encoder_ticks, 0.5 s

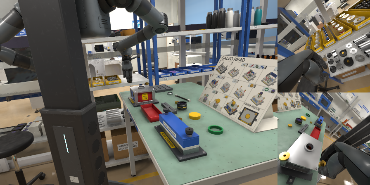R joints 57 38 -81 97 95 -95 -127, 395 -101 138, 0 1 -100, -96 -28 0, 17, tips 17 28 124, 25 61 124, 6 61 125, -14 43 56. L joints -39 49 -24 120 -19 -59 96, 301 375 88, 0 -1 -100, -71 -70 1, 12, tips 16 -32 123, 25 -61 124, 6 -61 125, -13 -40 67. Torso joints 861. Base. Camera -687 -522 377, 91 31 -28, 30 -95 -8
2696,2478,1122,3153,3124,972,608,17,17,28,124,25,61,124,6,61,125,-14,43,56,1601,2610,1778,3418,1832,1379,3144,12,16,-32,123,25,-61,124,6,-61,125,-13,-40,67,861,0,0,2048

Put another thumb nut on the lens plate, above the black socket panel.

2680,2442,1106,3092,3101,988,586,2,18,45,119,24,53,122,6,52,121,-14,43,57,1600,2610,1778,3418,1832,1379,3144,12,16,-32,123,25,-61,124,6,-61,124,-13,-40,67,861,0,0,2048
